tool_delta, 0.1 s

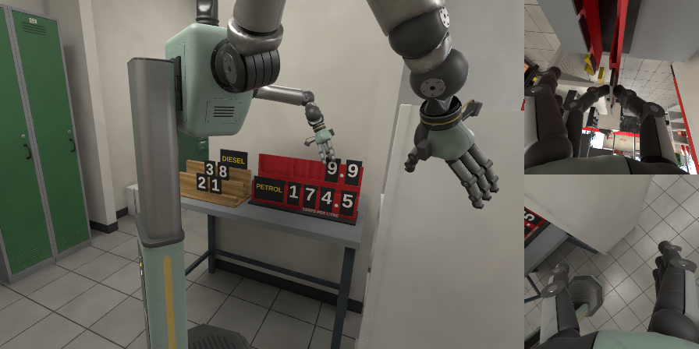R 378 147 530, 46 81 36, 50 10 -86, 126, tips 0 -75 145, 23 74 147, 0 74 147, -23 74 147. L 346 272 1251, 43 86 -29, 45 8 89, 2, tips 0 11 144, 23 -78 145, 0 -8 146, -23 -85 143. Base. Camera 529, 1 28 96, 100 -4 0

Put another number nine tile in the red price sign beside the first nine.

R500500500 L500500500500500500504t500503500i500498499m500497500r500499499 B500500500
